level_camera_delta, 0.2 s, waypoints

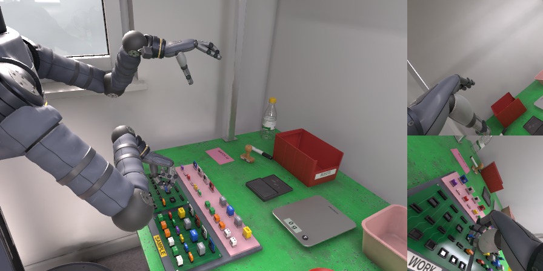R -110 605 783, 19 93 -32, 91 -4 42, 0, tips 15 39 125, 24 55 125, 6 54 126, -10 43 56, -22 42 51. L 8 230 902, 66 74 13, -73 67 -15, 96, tips 15 12 123, 21 -106 124, 4 -106 125, -13 -107 122, -28 -104 102. Base. Camera 1421, 1 46 89, 100 -3 0

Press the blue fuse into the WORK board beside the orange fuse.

R486505487510501505499t501515494i499493498m500491496r500500500l500500500 L500500500
